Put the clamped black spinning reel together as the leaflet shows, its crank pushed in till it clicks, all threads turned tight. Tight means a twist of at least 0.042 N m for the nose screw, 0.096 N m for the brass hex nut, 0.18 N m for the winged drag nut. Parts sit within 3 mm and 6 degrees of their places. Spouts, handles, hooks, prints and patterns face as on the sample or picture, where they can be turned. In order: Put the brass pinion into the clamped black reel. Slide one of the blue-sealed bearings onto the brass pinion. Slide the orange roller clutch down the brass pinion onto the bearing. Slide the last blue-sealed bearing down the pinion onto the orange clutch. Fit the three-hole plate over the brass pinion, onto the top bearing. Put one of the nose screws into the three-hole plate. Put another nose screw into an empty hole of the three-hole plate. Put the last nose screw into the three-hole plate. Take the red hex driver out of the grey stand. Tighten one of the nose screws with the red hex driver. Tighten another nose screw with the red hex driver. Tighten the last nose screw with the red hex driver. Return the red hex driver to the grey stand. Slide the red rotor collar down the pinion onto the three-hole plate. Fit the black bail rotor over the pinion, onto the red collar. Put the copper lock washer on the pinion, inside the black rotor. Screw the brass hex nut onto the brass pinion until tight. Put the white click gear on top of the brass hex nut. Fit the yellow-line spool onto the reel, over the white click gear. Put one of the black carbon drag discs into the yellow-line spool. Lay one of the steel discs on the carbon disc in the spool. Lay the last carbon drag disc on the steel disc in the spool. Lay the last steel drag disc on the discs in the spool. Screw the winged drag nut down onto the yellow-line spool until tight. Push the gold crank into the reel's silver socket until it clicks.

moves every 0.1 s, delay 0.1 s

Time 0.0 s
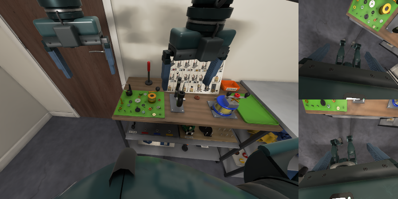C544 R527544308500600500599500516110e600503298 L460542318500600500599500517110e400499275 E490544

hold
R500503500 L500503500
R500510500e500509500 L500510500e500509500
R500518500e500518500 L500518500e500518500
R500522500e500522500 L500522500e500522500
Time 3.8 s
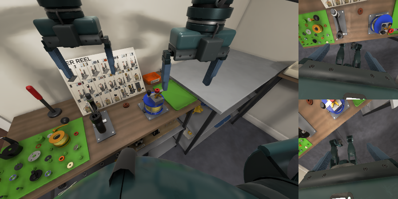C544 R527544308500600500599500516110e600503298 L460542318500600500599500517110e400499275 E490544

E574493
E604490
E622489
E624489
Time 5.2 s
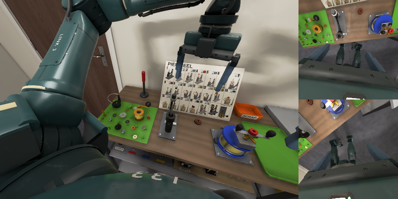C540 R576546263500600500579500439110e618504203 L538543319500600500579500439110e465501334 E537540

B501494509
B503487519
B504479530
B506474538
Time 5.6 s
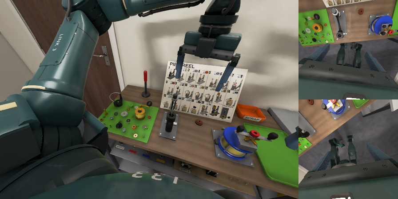C540 R576546263501600500579500439110e616504202 L538543319500600500579500439110e465501335 E537540

B507471543
B507469545
B507470544
B506473539
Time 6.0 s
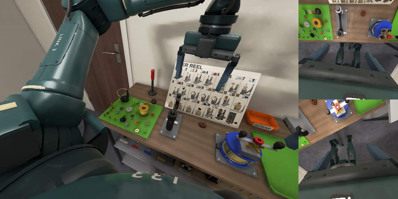C540 R576546263500600500579500439110e616504201 L538543319500600500579500439110e465501335 E537540

B505478532
B504485523
B502493511
hold
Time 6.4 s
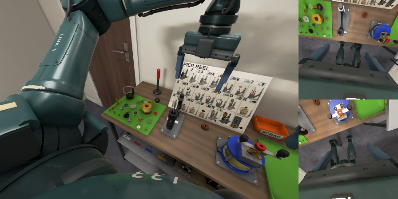C540 R576546263500600500579500439110e617504203 L537543319500600500579500439110e465501335 E537540

hold
hold
hold
hold
hold
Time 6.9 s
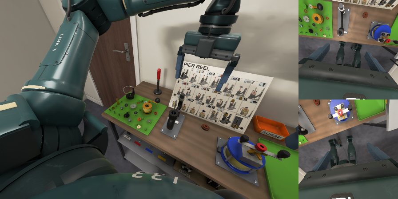C540 R576546263500600500579500439110e618504203 L538543319500600500579500439110e465501334 E537540

L501500498499499499500
L503501495496497498500
L504502492494496497500e497501501
L506501489492494495500e496500500
L508500485490492494500e495501501
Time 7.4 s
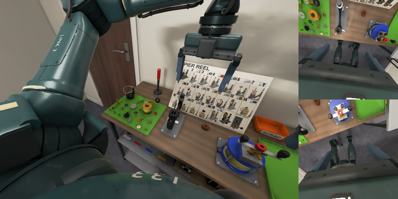C540 R576546263500600500579500439110e618504203 L539544317502600495581495442110e464501334 E537540

L510500482487490494500e494502502
L512498479484488493500e493502502
L513495477481486492500e491503502
L515491476479483492500e490503502
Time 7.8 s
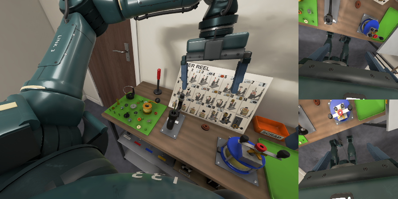C540 R576546263500600500579500439110e618504203 L543543309514596477588477458110e462502335 E537540

L517486477476481493500e490504502
L519481477472478494500e490504502
L520476480470476495500e488505502
L521471485467474496500e487506503
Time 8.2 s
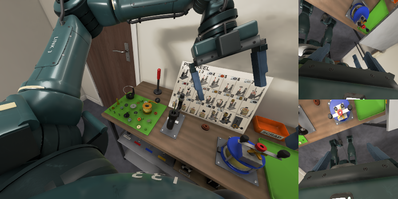C540 R576546263500600500579500439110e618504203 L550537299534580451591459497110e458503336 E537540

L523466492463472497500e486506503
L524463501460471498500e486506502
L522462511458470500500e485507502
L522460521455469502500e485506501
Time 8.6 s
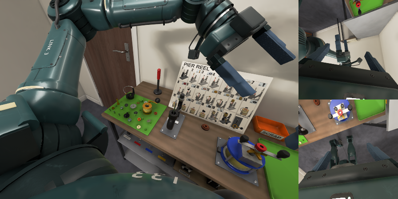C540 R576546263500600500579500439110e618504203 L560523295561547436579471555110e452505337 E537540

L520462532452469504500e486505501
L518465542449468505500e487504500
L516470549446468506500e489502499
L513476555442469507500e492498497
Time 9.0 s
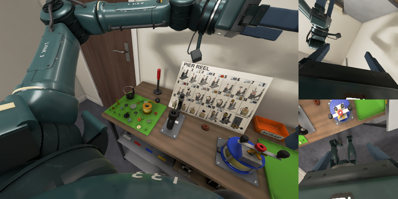C540 R576546263500600500579500439110e618505203 L569507308588510454542531586110e446507337 E537540

L508485559441470506500
L502495560440469506500
L495507559440469505500
L488517554441469504500
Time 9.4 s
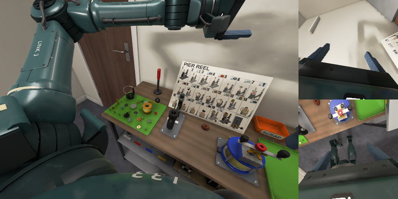C540 R576546263500600500579500439110e618504203 L573500334600498499502594535110e443505335 E537540

L481528550442467504500
L472537543444466504500e496492494
L463542536448465504500e493491493
L454542529453464505500e491495494
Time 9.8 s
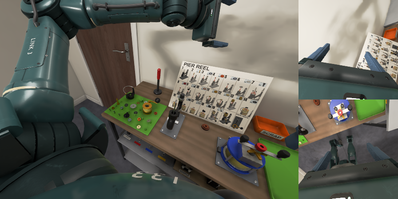C540 R576546263500600500579500439110e618504203 L565512356589523540500586449110e441503333 E537540

L447542523458464506500e488499495
L441540517463465506500e485502496
L438536510468467507500
L437532502470470509500
